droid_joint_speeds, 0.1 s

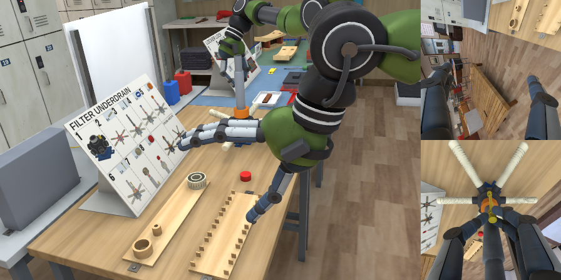R joints 47 19 74 38 -90 110, 462 -534 204, -11 12 -99, -89 -46 4, 3, tips 0 -11 145, 12 10 147, -12 8 147. L joints 1 -40 141 0 -84 -1, 356 223 316, 83 1 -56, -56 0 -83, 126, tips 0 75 145, 12 -74 147, -12 -74 147. Torso joints 824. Base. Camera 257 630 590, 24 -86 -45, -97 -22 -10

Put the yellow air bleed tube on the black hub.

[0.01, 0.02, -0.06, 0.00, 0.02, -0.03, 1.00, 0.000, 0.000, 0.000, 0.000, 0.000, 0.000, 0.000, 0.000, 0.000, 0.00, 0.00, 0.00, 0.00, 0.00, 0.00, 0.00, 0.000, 0.000, 0.000, 0.000, 0.000, 0.000, 0.000, 0.000, 0.000, 0.000, 0.000, 0.000, 0.00]
